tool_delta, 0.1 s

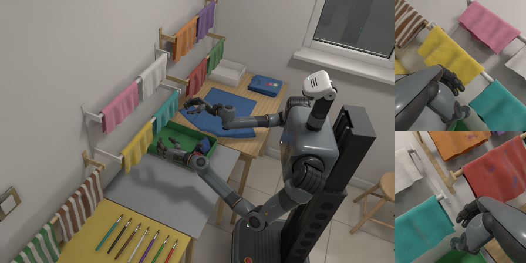R 24 1131 1380, -92 25 -30, -35 -21 91, 33, tips 17 22 123, 26 71 125, 6 71 125, -15 72 121. L -78 1122 1118, -41 9 91, 91 11 40, 33, tips 17 -22 124, 26 -71 125, 6 -71 125, -15 -71 121. Base. Camera 1346, 5 68 73, 100 -7 0

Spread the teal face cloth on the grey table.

R502504508499512509501t500500500i500500500m500500500r500500500 L501497519500500500501t500500500i500500500m500500500r500500500 B500500500
